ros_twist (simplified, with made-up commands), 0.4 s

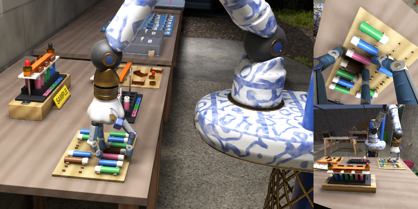R 455 193 38, 1 -1 -100, 100 1 1, 53, tips 0 -61 147, 19 11 147, -18 10 147. Base. Camera 269 1100 557, 6 -92 -39, -99 -9 5

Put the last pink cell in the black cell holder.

twist: {linear: {x: 0.045, y: 0.001, z: -0.007}, angular: {x: 0.00, y: 0.00, z: 0.00}}
gripper: {position: 0.053}
thumb: {thumb_x: 0.000, thumb_y: 0.000, thumb_z: 0.000}
index: {index_x: 0.000, index_y: 0.000, index_z: 0.000}
middle: {middle_x: 0.000, middle_y: 0.000, middle_z: 0.000}
cmd_vel: {linear: {x: 0.000, y: 0.000}, angular: {z: 0.000}}
